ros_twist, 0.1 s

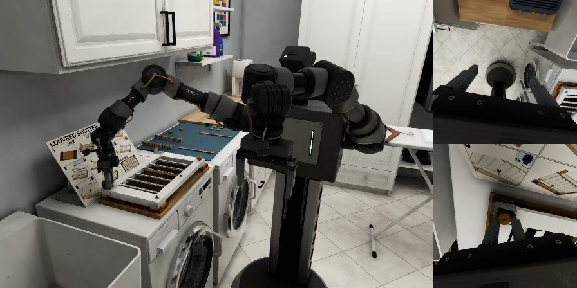R 454 -655 85, 0 0 -100, -85 -53 0, 25. L 606 60 336, 0 0 -100, 0 -100 0, 110. Base. Camera 1215 261 692, -82 -44 -37, -48 88 0

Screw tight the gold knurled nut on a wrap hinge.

right_twist: {linear: {x: 0.008, y: -0.002, z: 0.004}, angular: {x: -0.01, y: 0.03, z: -2.24}}
right_gripper: {position: 0.017}
left_twist: {linear: {x: 0.000, y: 0.000, z: 0.000}, angular: {x: 0.00, y: 0.00, z: 0.00}}
left_gripper: {position: 0.110}
cmd_vel: {linear: {x: 0.000, y: 0.000}, angular: {z: 0.00}}
